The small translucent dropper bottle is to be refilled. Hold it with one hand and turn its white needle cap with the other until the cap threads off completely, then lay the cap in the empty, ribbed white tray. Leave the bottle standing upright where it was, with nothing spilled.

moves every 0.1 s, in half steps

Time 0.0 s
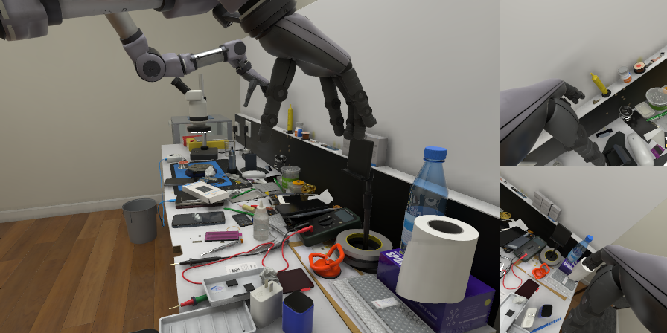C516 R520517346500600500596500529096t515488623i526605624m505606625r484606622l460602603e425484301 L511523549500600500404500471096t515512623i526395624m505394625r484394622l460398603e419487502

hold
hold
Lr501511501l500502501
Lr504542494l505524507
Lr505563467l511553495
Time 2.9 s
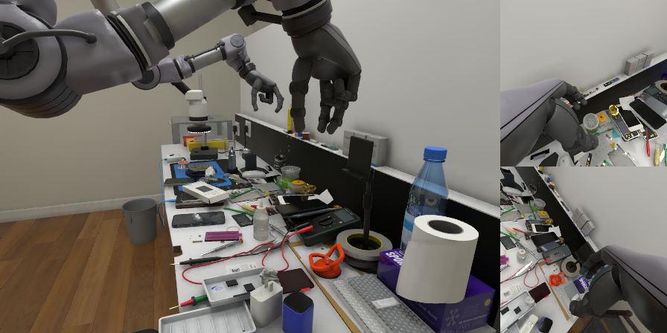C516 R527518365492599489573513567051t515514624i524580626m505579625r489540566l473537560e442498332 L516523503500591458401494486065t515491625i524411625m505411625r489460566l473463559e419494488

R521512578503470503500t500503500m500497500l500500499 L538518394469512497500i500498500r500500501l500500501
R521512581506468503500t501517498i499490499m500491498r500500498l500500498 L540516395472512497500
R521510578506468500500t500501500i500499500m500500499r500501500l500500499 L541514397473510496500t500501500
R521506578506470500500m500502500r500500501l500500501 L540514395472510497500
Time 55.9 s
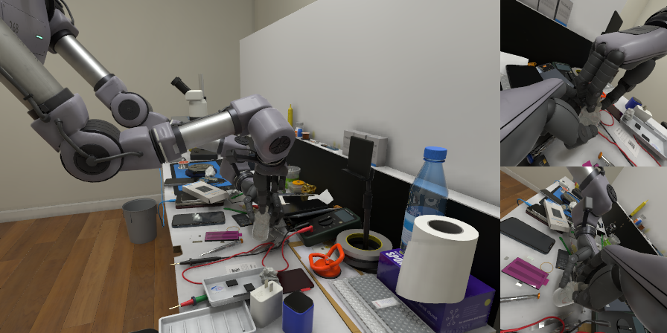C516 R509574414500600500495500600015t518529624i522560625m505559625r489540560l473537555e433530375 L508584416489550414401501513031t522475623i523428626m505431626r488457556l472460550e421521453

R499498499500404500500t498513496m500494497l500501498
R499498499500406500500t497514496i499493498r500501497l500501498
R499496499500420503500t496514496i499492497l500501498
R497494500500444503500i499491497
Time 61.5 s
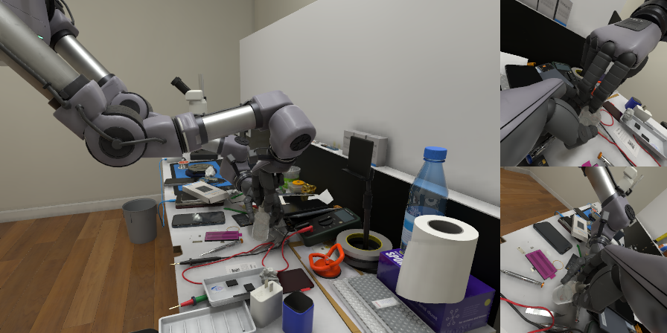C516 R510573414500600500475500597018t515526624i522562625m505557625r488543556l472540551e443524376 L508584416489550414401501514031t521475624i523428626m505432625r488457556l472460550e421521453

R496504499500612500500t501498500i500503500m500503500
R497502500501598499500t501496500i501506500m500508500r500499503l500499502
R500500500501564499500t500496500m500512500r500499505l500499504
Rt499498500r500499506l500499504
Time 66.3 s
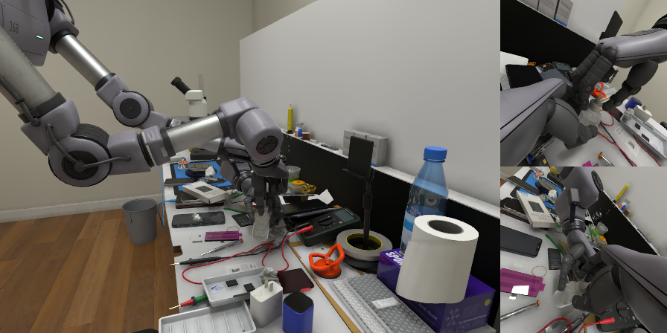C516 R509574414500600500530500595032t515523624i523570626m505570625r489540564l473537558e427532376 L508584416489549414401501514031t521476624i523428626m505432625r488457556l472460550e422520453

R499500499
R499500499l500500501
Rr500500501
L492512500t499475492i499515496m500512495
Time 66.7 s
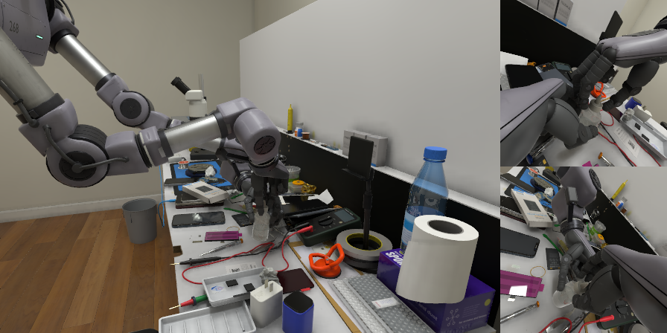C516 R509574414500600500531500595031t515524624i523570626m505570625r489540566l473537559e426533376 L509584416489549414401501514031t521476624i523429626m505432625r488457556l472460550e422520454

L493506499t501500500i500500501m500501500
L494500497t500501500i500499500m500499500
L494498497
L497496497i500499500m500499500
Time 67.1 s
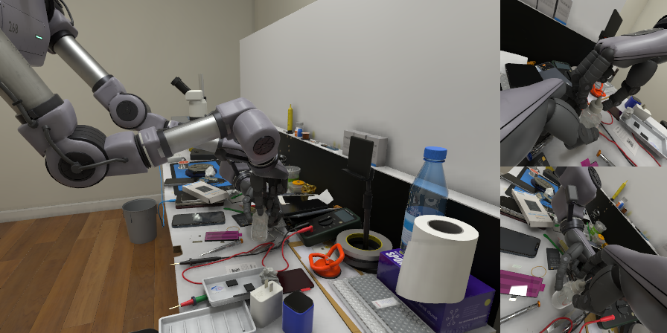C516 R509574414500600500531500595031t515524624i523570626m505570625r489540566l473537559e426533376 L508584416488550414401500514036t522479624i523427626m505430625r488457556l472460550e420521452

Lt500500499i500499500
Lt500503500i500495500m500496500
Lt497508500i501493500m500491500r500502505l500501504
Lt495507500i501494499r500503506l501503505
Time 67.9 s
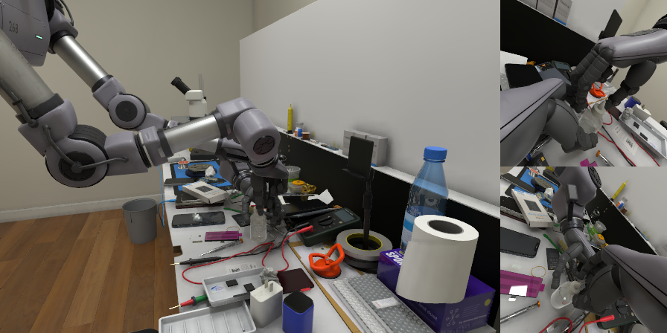C516 R509574414500600500531500595031t515524624i523570626m505570625r489540566l473537559e426533376 L507584415488550414401500514049t516485624i523421625m505422625r489460565l473463559e420522452

R497500500 L499498501
R490500499499498499500 L496496499
R484502499499496499500 L496494496
R483504497499496501500 L494496494
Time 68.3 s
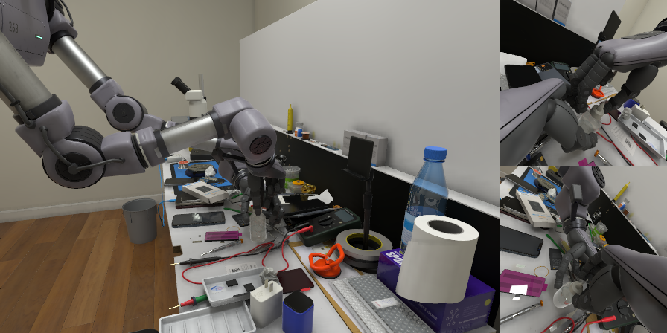C516 R508574414500600500530500595031t515524624i523570626m505570625r489540566l473537559e425533376 L507583415488550414401500514048t515485624i523422625m505422625r489460566l473463559e418523451

R489502497 L496498496
R496500499500498500500 L499498499
hold
hold
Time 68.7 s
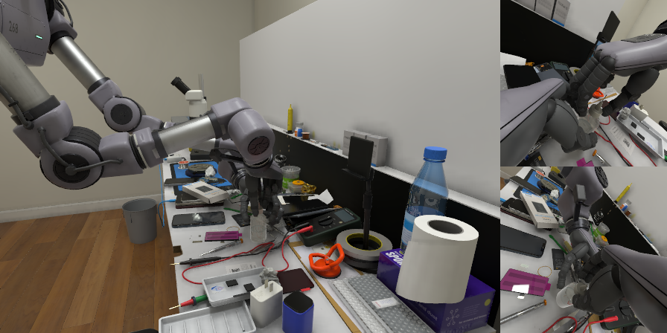C516 R506575413500600500528500596031t515524624i523570626m505570625r489540566l473537559e424533376 L507583415488550414401500514048t515485624i523422625m505422625r489460566l473463559e417523450

hold
hold
hold
R503500500
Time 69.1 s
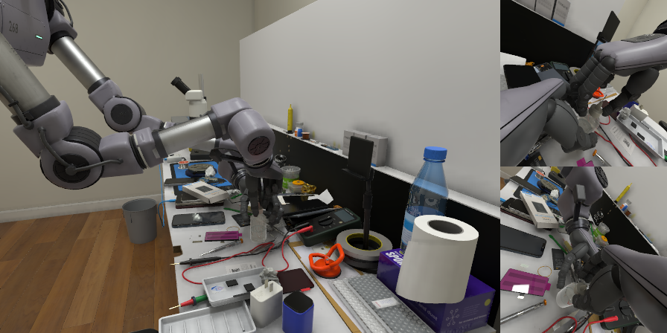C516 R506575413500600500528500596031t515524624i523570626m505570625r489540566l473537559e424533376 L507583415488550414401500514048t515485624i523422625m505422625r489460566l473463559e417523450

hold
hold
hold
Lt500499500i500502500m500502500
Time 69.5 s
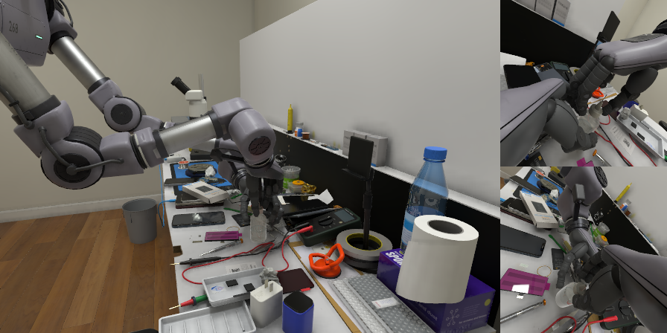C516 R506575413500600500528500596031t515524624i523570626m505570625r489540566l473537559e424533376 L507583415488550414401500514048t515485624i523422625m505422625r489460566l473463559e417523450

Lt500495500i500505500m500505500
Lm500505500
Li500505500m500505500
Lt500497500i500505500m500505500
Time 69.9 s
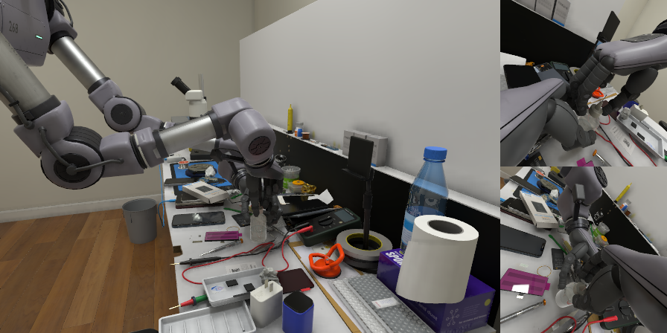C516 R506575413500600500528500596031t515524624i523570626m505570625r489540566l473537559e424533376 L507583415488550414401500514037t515480624i523428625m505428625r489460566l473463559e417523450

Lt500497500i500505500m500505500
Lt500501500i500499500m500505500
Lt500492499i500504499m500504499
Lt502472492i499514496m500511495r500500498l500499498
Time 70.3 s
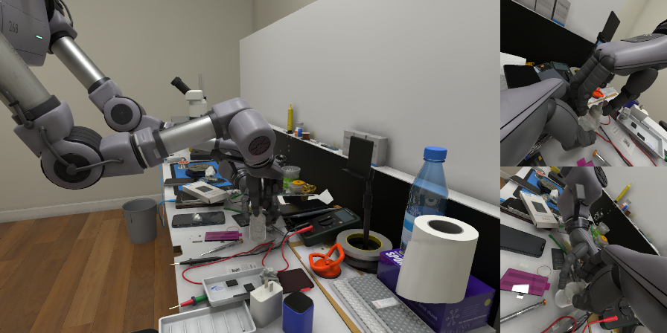C516 R506575413500600500528500596031t515524624i523570626m505570625r489540566l473537559e424533376 L507583415488550414401500514034t515480624i523430625m505432625r489460566l473463559e417523450

Lt504456483i498522493m500519491r500500497l500500497
L500502500t506453479i498524492m500522490r500500497
L497506500t506453478i498526491m500523489r500500497l500500498
L496510501m500524489r500500497l500500498
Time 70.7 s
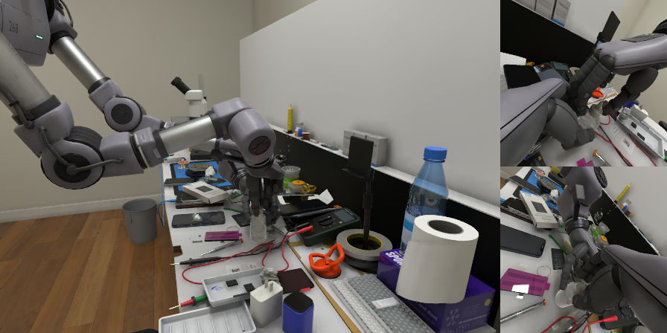C516 R506575413500600500528500596031t515524624i523570626m505570625r489540566l473537559e424533376 L507583415488550414401500514031t515477624i523430625m505432625r489460562l473462556e417523450

L493516501r500500497l500500498
L490520501r500499497l500499498
L490520501
R497500500 L490518501501500501500r500499498l500499498
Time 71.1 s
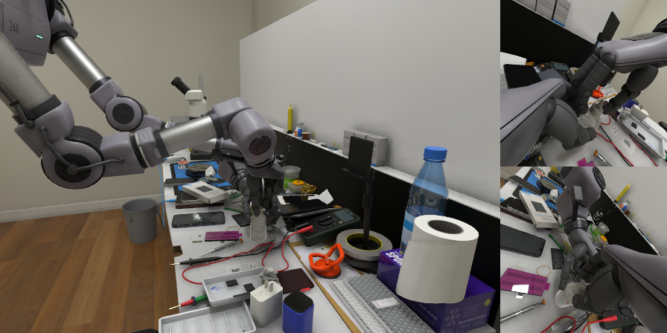C516 R507575413500600500528500596031t515524624i523570626m505570625r489540566l473537559e424533376 L507583415489549414401501514031t517477624i523430625m505432625r488459558l473461553e418523451

hold
Lr500499498l500499498
hold
R494500497
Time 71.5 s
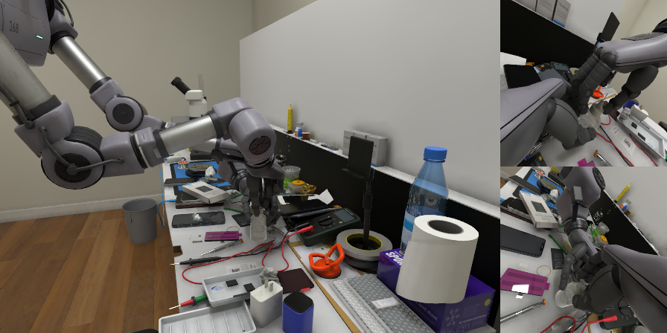C516 R507575413500600500528500596031t515524624i523570626m505570625r489540566l473537559e424533376 L507583415489549414401502514031t517477624i523430625m505432625r488458556l472460551e418523451

R493500496
R493502496
hold
hold
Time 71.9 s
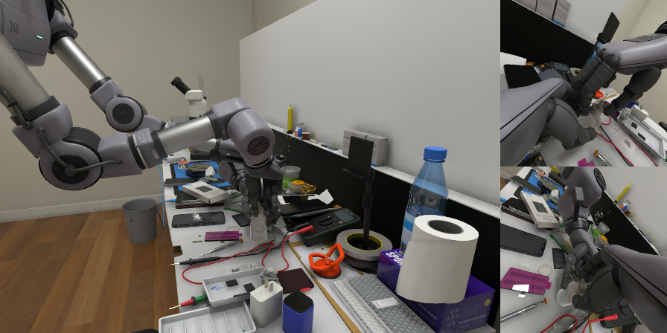C516 R506575413500600500528500596031t515524624i523570626m505570625r489540566l473537559e423534375 L507583415489549414401502514031t517477624i523430625m505432625r488458556l472460551e418523451

hold
hold
hold
R494500500
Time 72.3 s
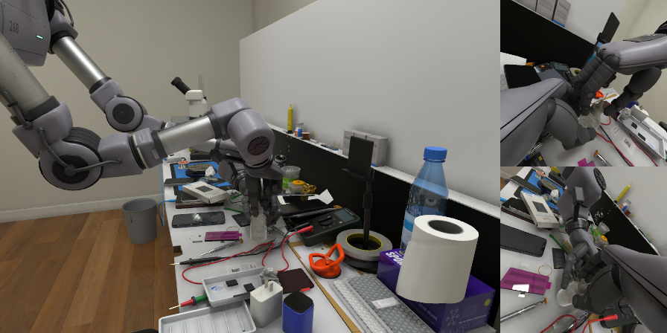C516 R506575413500600500528500596031t515524624i523570626m505570625r489540566l473537559e423534375 L507583415489549414401502514031t517477624i523430625m505432625r488458556l472460551e418523451

hold
hold
R497502500
hold
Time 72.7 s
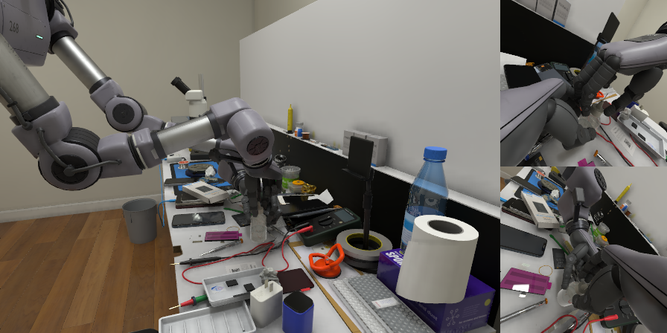C516 R506575413500600500528500596031t515524624i523570626m505570625r489540566l473537559e423534375 L507583415489549414401502514031t517477624i523430625m505432625r488458556l472460551e418523451

Rt500501500i500497500m500498500
Rt500504500i499494500m500495500
Rt500504500i499494500m500495500
Rt500504500i499494500m500495500
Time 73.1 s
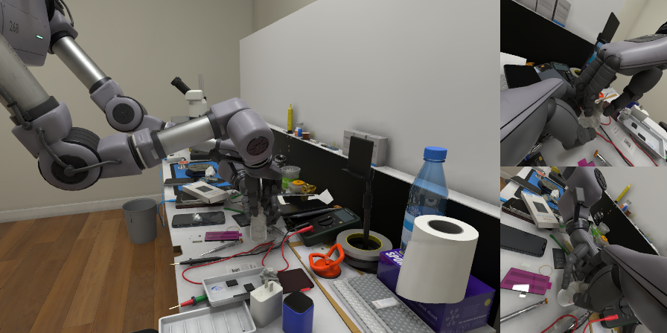C516 R506575413500600500528500596022t515527624i522564626m505565625r489540566l473537559e423534375 L507583415489549414401502514031t517477624i523430625m505432625r488458556l472460551e418523451

Rt500504500i499494500m500495500
Ri499493499m500495500
Rt500499500m500495500
Rt501508498i500494498m500496498
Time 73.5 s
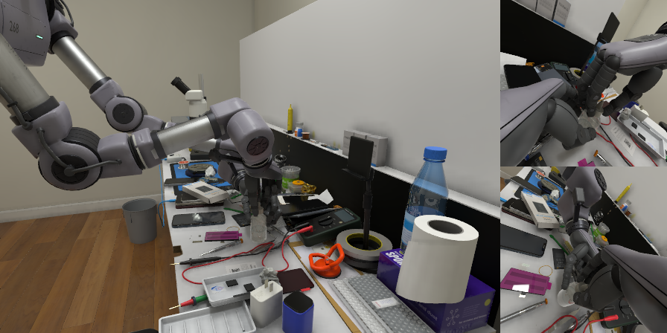C516 R506575413500600500528500596017t515528624i522560626m505561626r489540566l473537559e423534375 L507583415489549414401502514031t517477624i523430625m505432625r488458556l472460551e418523451

R499502499t503528490i499486495m500488494r500500498l500500498
Rt505543479i498478490m500481489r500500497
Rt506545475i498475488m500479488r500500497l500500497
Rt506545475i498474488m500477487r500500497 L489518500
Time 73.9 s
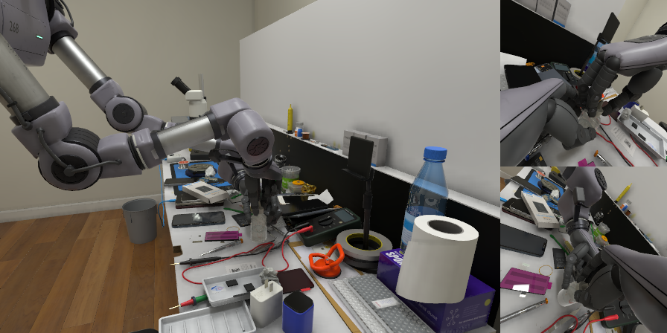C516 R506575413500600500528500596013t515532624i521558625m505561625r489540563l473538557e423534375 L507583415489549414401502514031t517477624i523430625m505432625r488458556l472460551e418523451

Rr500500497l500500498
Rr500500497l500500498
Rt507544474r500500497l500500498
Rt505535484i498481492m500482491
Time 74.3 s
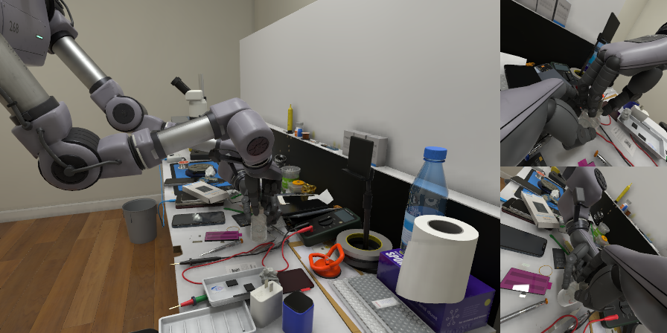C516 R506575413500600500528500596012t514532624i521558626m505561625r489540559l473538554e423534375 L507583415489549414401502514031t517477624i523430625m505432625r488458556l472460551e418523451

Rt501513496i499493497m500493497r500500501l500500501
Rt500499500i500500499m500500501
Ri500501500m500501500
Rt499500500
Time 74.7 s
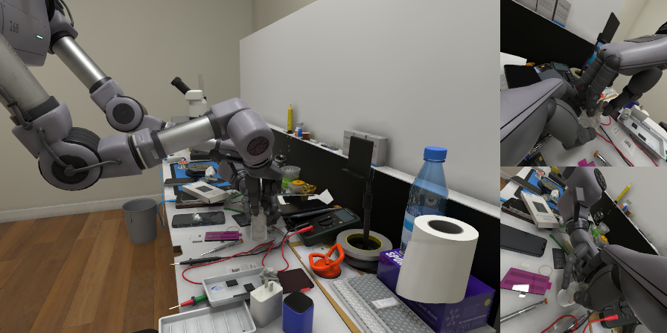C516 R506575413500600500528500596017t515529624i522561626m505562626r489540561l473538555e423534375 L507583415489549414401502514031t517477624i523430625m505432625r488458556l472460551e418523451

Rt500500499m500501499
Rt500498499i500502499m500503499
Rt500495499i501508499m500507499r500500502l500500501
Rt500495500i501510499m500507500r500500504l500500503
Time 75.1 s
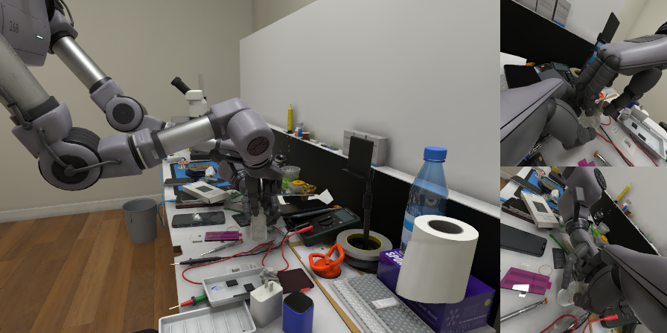C516 R506575413500600500528500596025t515526623i522565625m505567624r489540562l473538556e423534375 L507583415489549414401502514031t517477624i523430625m505432625r488458556l472460551e418523451

Rt500498501i501506500m500503501r500500504l500500503
Rt500501501i500501501m500499501r500500503
Rl500500501
R500500500m500499500l500500501
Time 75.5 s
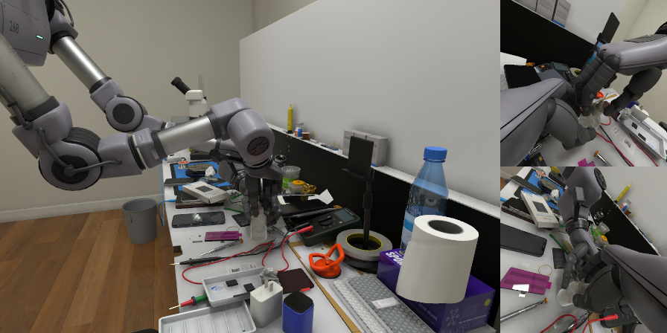C516 R506575413500600500528500596028t515525624i522569626m505568626r489540565l473537559e423534375 L507583415489549414401502514031t517477624i523430625m505432625r488458556l472460551e418523451

Rr500500501
hold
hold
Rt500501500i500496499m500498500
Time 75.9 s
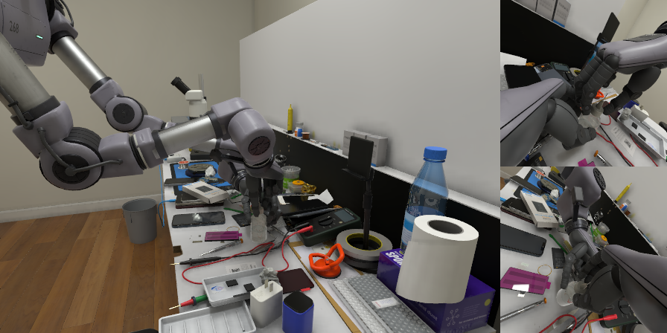C516 R506575413500600500528500596027t515526624i522568626m505568625r489540566l473538559e423534375 L507583415489549414401502514031t517477624i523430625m505432625r488458556l472460551e418523451

R497502500t500505500i499493499m500495500
Rm500495500
Rt500505500i500496500m500494500
Rt500499500i500496500m500494500
